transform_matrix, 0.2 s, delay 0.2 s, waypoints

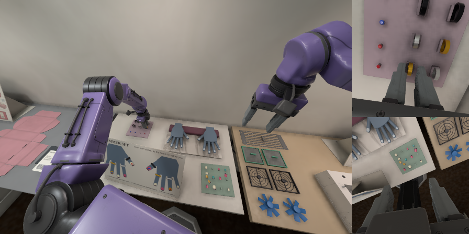R 447 -110 420, -1 0 -100, 0 -100 0, 60. L 536 452 39, 0 0 -100, 97 26 0, 18. Base. Camera 124 32 705, 63 27 -73, 40 -92 0
right matrix: 1.000 -0.002 -0.005 0.447 -0.002 -1.000 0.001 -0.110 -0.005 -0.001 -1.000 0.420; gripper: 0.060
left matrix: -0.259 0.966 -0.003 0.536 0.966 0.259 0.002 0.452 0.002 -0.002 -1.000 0.039; gripper: 0.018
base: 0.000 0.000 0.000

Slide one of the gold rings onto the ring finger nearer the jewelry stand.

right matrix: 1.000 -0.001 0.000 0.446 -0.001 -1.000 0.000 -0.111 0.000 0.000 -1.000 0.420
left matrix: -0.248 0.969 -0.002 0.536 0.969 0.248 0.001 0.452 0.001 -0.002 -1.000 0.038; gripper: 0.000
base: 0.001 0.000 0.000
